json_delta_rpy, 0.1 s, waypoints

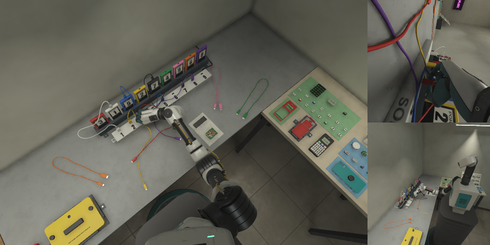R 623 -194 49, 86 10 -50, -5 99 12, 4, tips 14 34 106, 18 61 110, 7 45 63, -10 43 56, -22 42 51. Base. Camera 93 -60 1143, 29 -24 -93, -62 -78 1

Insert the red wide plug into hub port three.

{"arm": {"position": {"x": 1.4, "y": 0.9, "z": -12.8}, "rotation": {"roll": -2.8, "pitch": 0.5, "yaw": 0.0}, "grip": 0.00, "thumb": {"thumb_x": 6.5, "thumb_y": 24.6, "thumb_z": -16.4}, "index": {"index_x": 6.1, "index_y": -27.0, "index_z": -20.6}, "middle": {"middle_x": 0.0, "middle_y": -0.4, "middle_z": 1.5}, "ring": {"ring_x": -0.7, "ring_y": -0.5, "ring_z": 0.2}, "little": {"little_x": 0.4, "little_y": 0.1, "little_z": 0.0}}, "base": {"forward": 0.0, "left": -0.5, "turn_left": 0.0}}
